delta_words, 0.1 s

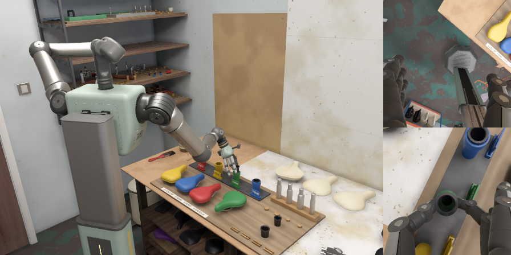R 216 945 1735, 43 88 -19, -35 -3 -94, 22, tips 0 -22 144, 23 85 143, 0 18 146, -23 78 145. L -517 522 1824, 0 100 0, 96 0 -29, 126, tips 0 76 145, 23 -74 147, 0 -74 147, -23 -74 147. Base. Camera 1059, -2 36 93, 100 5 0

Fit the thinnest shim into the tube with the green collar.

R down 6 close 15t500526488i500505497m500462479 L right 0 B500500500
